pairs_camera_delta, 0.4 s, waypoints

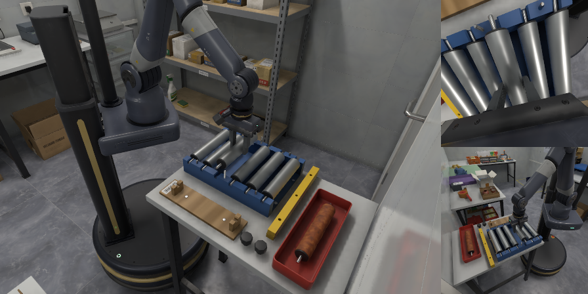R 60 2 921, -1 80 60, -80 -37 48, 37. Base. Camera 1430, 1 -79 -61

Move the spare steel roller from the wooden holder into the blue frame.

position x=+0 y=+4 z=+2 rotation rx=+0.0 ry=-0.2 rz=-0.1 grip=-37 | base forward=+0 left=+0 turn_left=+0.0
